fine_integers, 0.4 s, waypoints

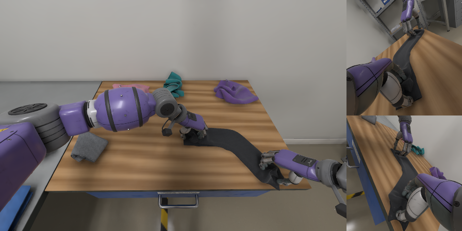R 314 -333 823, 0 0 -100, 83 55 0, 43, tips 15 18 124, 21 75 125, 4 76 125, -12 75 122. L 460 -76 822, 5 1 -100, -10 99 0, 49, tips 15 -15 124, 21 -79 126, 4 -79 125, -13 -79 122. Base. Head 0 50. Camera 165 0 1303, 64 0 -77, 0 -100 0
31430,-33262,82307,14822,27662,6,4261,1503,1804,12423,2061,7549,12478,420,7582,12489,-1242,7532,12198,46047,-7646,82158,-1577,30909,62,4854,1483,-1511,12409,2087,-7864,12565,381,-7865,12527,-1273,-7901,12208,0,0,0,-10,8715

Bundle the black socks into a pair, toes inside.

30584,-33776,82403,14836,27669,0,4243,1521,1744,12444,2055,7559,12474,424,7603,12484,-1237,7553,12194,45932,-6482,82257,-1582,30917,67,4767,1482,-1548,12408,2094,-7831,12561,381,-7846,12518,-1269,-7928,12203,3,1,0,-20,8685
